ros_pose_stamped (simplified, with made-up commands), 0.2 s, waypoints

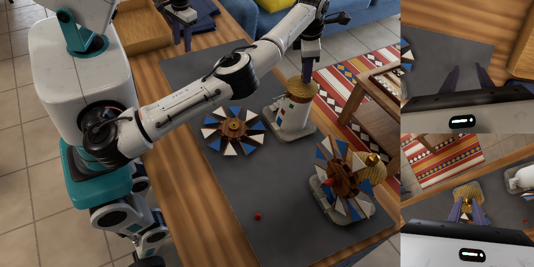R 674 -120 1081, 22 -1 -98, -49 -87 -10, 28. L 410 300 980, 0 0 -100, -34 94 0, 50. Base. Camera 78 -694 1770, 23 56 -79, 92 -38 -1
right_pose: {position: {x: 0.6743, y: -0.1195, z: 1.0807}, orientation: {x: -0.960, y: 0.256, z: -0.107, w: 0.025}}
right_gripper: {position: 0.0275}
left_pose: {position: {x: 0.4098, y: 0.3004, z: 0.9796}, orientation: {x: 0.174, y: -0.985, z: 0.000, w: 0.000}}
left_gripper: {position: 0.0504}
base: {forward: 0.0000, left: 0.0000, turn_left: 0.000}

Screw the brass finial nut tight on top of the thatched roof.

right_pose: {position: {x: 0.6745, y: -0.1191, z: 1.0808}, orientation: {x: -0.872, y: 0.477, z: -0.094, w: 0.051}}
right_gripper: {position: 0.0243}
left_pose: {position: {x: 0.4099, y: 0.3004, z: 0.9795}, orientation: {x: 0.174, y: -0.985, z: 0.000, w: 0.000}}
base: {forward: 0.0001, left: 0.0000, turn_left: 0.000}
